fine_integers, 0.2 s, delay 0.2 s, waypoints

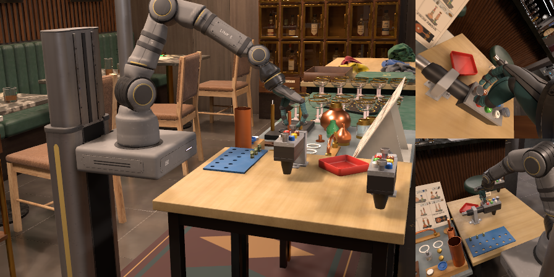R 515 116 142, -2 0 -100, 99 -11 -2, 25, tips 12 20 104, 20 58 105, 6 58 105. Base. Camera 857 -1341 488, -38 89 -25, 92 38 -3
51548,11640,14249,-23277,-20891,214,2539,1204,2026,10424,2037,5802,10494,567,5849,10512,0,0,0

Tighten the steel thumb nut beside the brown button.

51755,11659,14448,-18377,-25442,103,2539,1186,1960,10427,2035,5808,10492,565,5856,10509,-1,6,1
